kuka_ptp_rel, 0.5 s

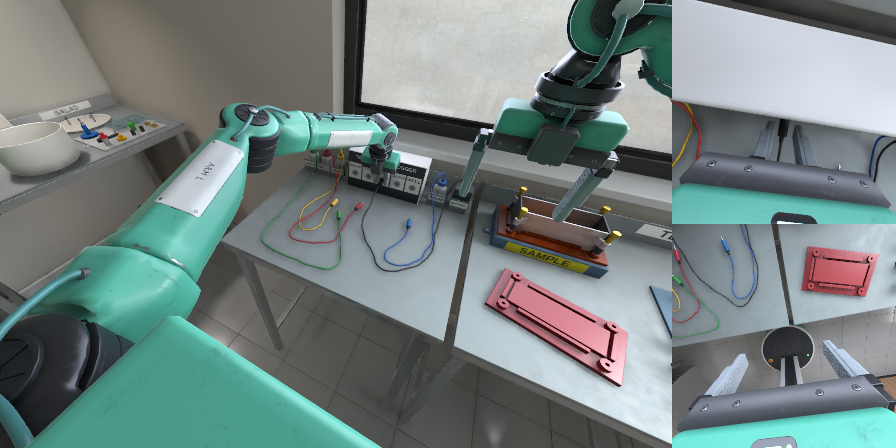R joints 110 24 -81 101 -68 103 -99, 499 -45 1207, 0 0 -100, 0 -100 0, 110. L joints 96 23 -115 52 98 -58 30, 853 248 939, 34 0 -94, 1 -100 0, 27. Torso joints 634. Camera 130 39 1429, 64 34 -69, 47 -89 0

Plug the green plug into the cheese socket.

R: PTP_REL {A1 0.07, A2 -0.06, A3 0.03, A4 -0.12, A5 0.06, A6 0.08, A7 -0.03}
L: PTP_REL {A1 7.29, A2 8.57, A3 -4.78, A4 18.27, A5 -4.63, A6 -0.25, A7 16.88}
SET_torso({t1 -1.0})
